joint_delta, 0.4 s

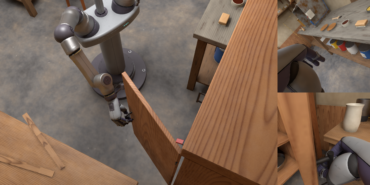R joints 15 41 91 -135 12 167, 733 -343 899, 44 38 -81, 67 -74 2, 0, tips 15 52 134, 23 58 138, 5 59 137, -13 64 134. L joints -42 14 110 139 -107 -41, 251 164 1051, -7 12 -99, 1 -99 -12, 106, tips 17 12 136, 28 -115 137, 6 -116 138, -18 -116 134. Camera 1213 -580 2290, -37 24 -90, 63 78 -5

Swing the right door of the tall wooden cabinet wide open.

R500491519513512495500t502487501i501509500m500510500r500505499
